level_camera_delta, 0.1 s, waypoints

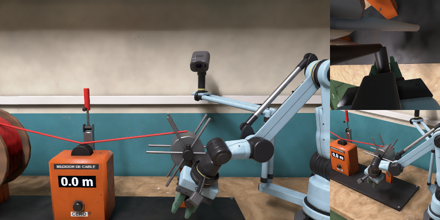R 44 363 607, -37 87 32, 92 40 -3, 28. Camera 440, 0 15 99, 100 1 0

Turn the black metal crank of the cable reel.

R450480500501500501498
